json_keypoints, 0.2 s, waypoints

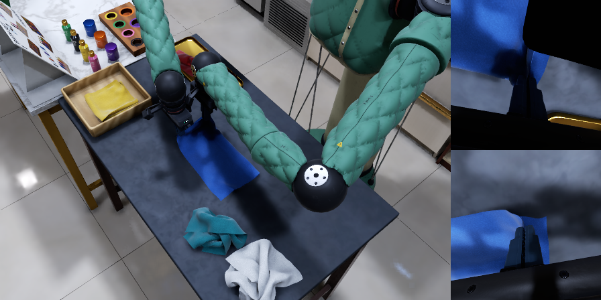R 690 -68 62, -6 -1 -100, 11 -99 0, 2. L 589 -79 64, 5 1 -100, 11 -99 0, 2. Base. Camera 992 712 1104, -30 -50 -81, -86 51 0
{"right": {"points": [696.9, -66.5, 182.0, 688.9, -56.7, 62.2, 691.4, -78.3, 62.2]}, "left": {"points": [582.5, -80.3, 183.7, 590.2, -90.0, 63.8, 587.7, -68.3, 63.9]}, "base": [0.0, 0.0, 0.000]}

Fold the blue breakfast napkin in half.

{"right": {"points": [695.7, -67.3, 174.6, 687.9, -55.6, 54.9, 690.7, -79.0, 54.7]}, "left": {"points": [581.2, -82.9, 175.4, 588.9, -94.6, 55.5, 586.0, -69.2, 55.6]}}
